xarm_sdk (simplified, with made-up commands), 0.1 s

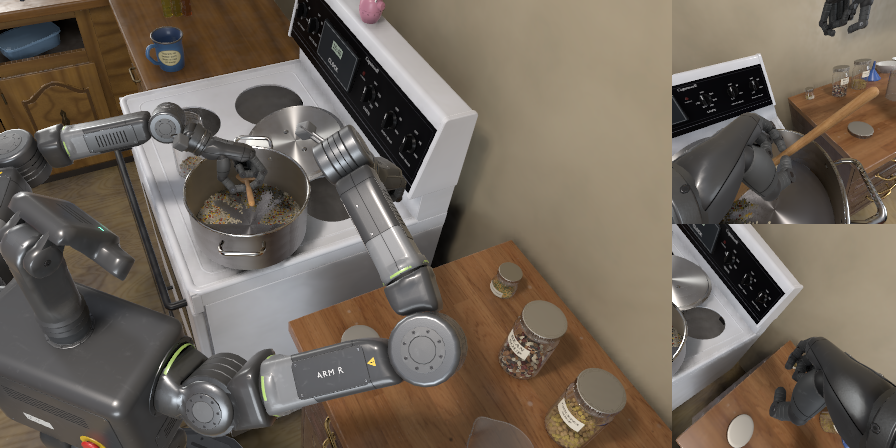R 425 -329 340, 0 0 -100, 91 -42 0, 17, tips 17 24 107, 17 70 108, 6 44 74, -10 40 66, -22 39 60. L 485 -52 206, -24 -46 -86, -62 75 -23, 0, tips 19 -35 106, 20 -55 107, 6 -45 63, -10 -43 56, -22 -42 50. Camera -290 -473 1112, 63 18 -76, 34 -94 6
right.set_servo_cartesian([424.9, -329.1, 340.5, 179.8, 0.1, 65.0])
right.set_gripper_position(154)
right.move_thumb(17.4, 24.1, 106.7)
right.move_index(17.0, 69.6, 107.6)
right.move_middle(6.5, 43.6, 74.3)
right.move_ring(-10.1, 40.3, 65.8)
right.move_little(-21.6, 39.0, 59.8)
left.set_servo_cartesian([484.9, -52.4, 205.9, -165.1, -27.7, -147.2])
left.set_gripper_position(3)
left.move_thumb(18.7, -34.6, 106.0)
left.move_index(19.6, -55.1, 107.5)
left.move_middle(6.2, -44.6, 62.8)
left.move_ring(-10.3, -42.9, 56.0)
left.move_little(-22.0, -41.7, 50.5)

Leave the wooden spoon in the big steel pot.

right.set_servo_cartesian([425.4, -328.2, 340.2, 179.8, 0.1, 65.0])
right.set_gripper_position(150)
right.move_thumb(17.4, 24.2, 106.7)
right.move_index(16.7, 70.2, 107.5)
right.move_middle(6.5, 43.6, 74.4)
right.move_little(-21.4, 39.1, 59.9)
left.set_servo_cartesian([491.9, -46.9, 155.5, -165.1, -27.8, -147.1])
left.set_gripper_position(0)
left.move_thumb(19.1, -42.3, 102.7)
left.move_index(20.6, -46.7, 102.5)
left.move_ring(-10.6, -42.3, 55.8)
left.move_little(-21.6, -41.8, 50.4)
